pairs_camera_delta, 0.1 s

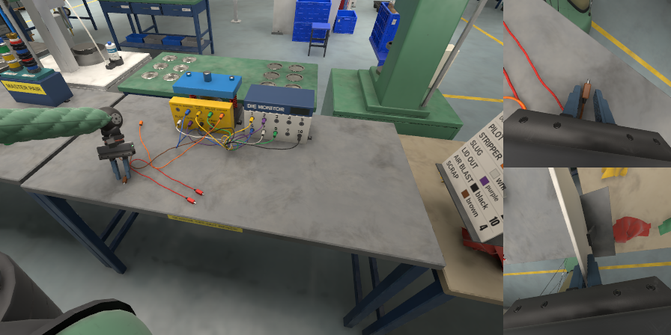R 688 -102 508, -20 66 72, 96 28 0, 4. L -479 31 885, 11 96 26, -98 15 -16, 25. Base. Head 19 45. Camera 668, 0 -71 -71

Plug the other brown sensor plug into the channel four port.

R: position x=+0 y=-2 z=-2 rotation rx=+0.1 ry=-0.2 rz=+0.2 grip=-4 | L: position x=+0 y=+5 z=+3 rotation rx=+0.1 ry=-0.1 rz=+0.0 | base forward=+0 left=+0 turn_left=+0.0
